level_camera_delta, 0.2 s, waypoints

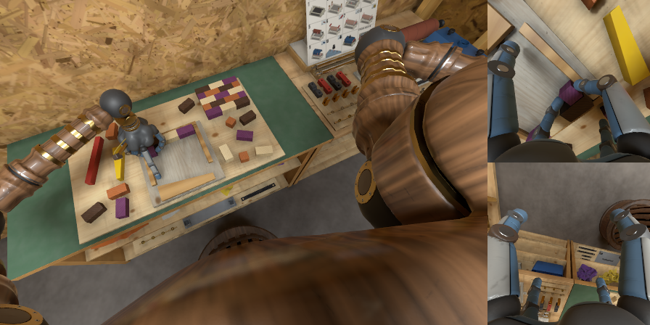R 680 608 245, 0 100 0, -100 0 10, 195, tips 0 -110 179, 109 0 179, 0 109 179, -109 0 179. L -383 772 406, -4 100 -3, -90 -5 -43, 36, tips 0 27 178, 121 0 175, 0 -29 179, -121 0 174. Base. Camera 836, 0 91 42, 100 0 0

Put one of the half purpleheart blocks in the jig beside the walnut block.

R501500500t500500500i500500500r500500500 L493466489500500500513t500509501i509500494m500491500r490500494 B500500500
